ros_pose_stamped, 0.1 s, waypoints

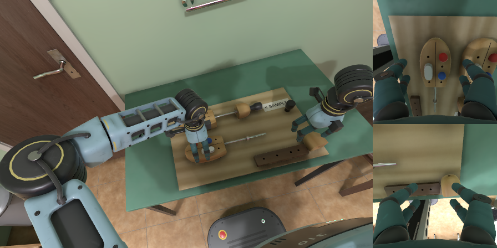R 347 -251 111, 1 1 -100, -15 -99 -2, 63, tips 19 -40 131, 19 40 131, -19 39 131, -19 -39 131. L 436 108 106, 0 1 -100, 100 -8 0, 104, tips 19 60 131, 19 -60 131, -19 -60 131, -19 60 131. Base. Camera 166 136 677, 53 -1 -85, -27 -95 -15
right_pose: {position: {x: 0.3470, y: -0.2509, z: 0.1113}, orientation: {x: -0.997, y: 0.074, z: -0.003, w: 0.007}}
right_gripper: {position: 0.0630}
right_thumb: {thumb_x: 0.0186, thumb_y: -0.0397, thumb_z: 0.1313}
right_index: {index_x: 0.0186, index_y: 0.0395, index_z: 0.1314}
right_middle: {middle_x: -0.0186, middle_y: 0.0390, middle_z: 0.1311}
right_ring: {ring_x: -0.0186, ring_y: -0.0391, ring_z: 0.1310}
left_pose: {position: {x: 0.4355, y: 0.1083, z: 0.1056}, orientation: {x: -0.733, y: -0.680, z: -0.002, w: 0.003}}
left_gripper: {position: 0.1039}
left_thumb: {thumb_x: 0.0186, thumb_y: 0.0599, thumb_z: 0.1312}
left_index: {index_x: 0.0186, index_y: -0.0602, index_z: 0.1311}
left_middle: {middle_x: -0.0186, middle_y: -0.0602, middle_z: 0.1311}
left_ring: {ring_x: -0.0186, ring_y: 0.0602, ring_z: 0.1310}
base: {forward: 0.0000, left: 0.0000, turn_left: 0.000}

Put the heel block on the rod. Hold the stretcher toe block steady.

right_pose: {position: {x: 0.3328, y: -0.2945, z: 0.0996}, orientation: {x: -1.000, y: -0.004, z: 0.001, w: -0.001}}
right_gripper: {position: 0.0637}
right_thumb: {thumb_x: 0.0186, thumb_y: -0.0392, thumb_z: 0.1313}
right_index: {index_x: 0.0186, index_y: 0.0399, index_z: 0.1314}
right_middle: {middle_x: -0.0186, middle_y: 0.0393, middle_z: 0.1312}
right_ring: {ring_x: -0.0186, ring_y: -0.0381, ring_z: 0.1315}
left_pose: {position: {x: 0.4354, y: 0.1012, z: 0.0923}, orientation: {x: -0.735, y: -0.678, z: -0.003, w: 0.001}}
left_gripper: {position: 0.1035}
left_thumb: {thumb_x: 0.0186, thumb_y: 0.0600, thumb_z: 0.1304}
left_index: {index_x: 0.0186, index_y: -0.0600, index_z: 0.1305}
left_middle: {middle_x: -0.0186, middle_y: -0.0600, middle_z: 0.1305}
left_ring: {ring_x: -0.0186, ring_y: 0.0601, ring_z: 0.1305}
base: {forward: 0.0005, left: 0.0003, turn_left: 0.000}
